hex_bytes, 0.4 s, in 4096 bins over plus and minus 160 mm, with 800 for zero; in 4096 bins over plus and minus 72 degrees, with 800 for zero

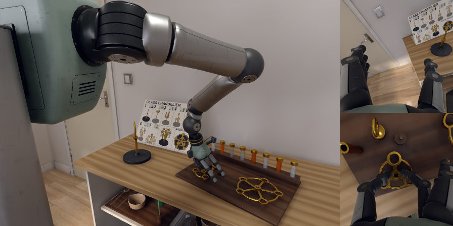R 141 493 808, 25 96 10, 52 -5 -85, 18, tips 0 -20 144, 23 95 136, 0 16 146, -23 95 136. L -612 128 1000, 49 38 79, 65 44 -62, 126, tips 0 76 145, 23 -74 147, 0 -74 147, -23 -74 147. Base. Camera 1345, -1 26 96, 100 3 0

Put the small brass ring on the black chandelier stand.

77656D4B68247F5788F9280080080080079883C8007F380080079883C8038037FE800800800000800800800800800800800800800800800800800800800
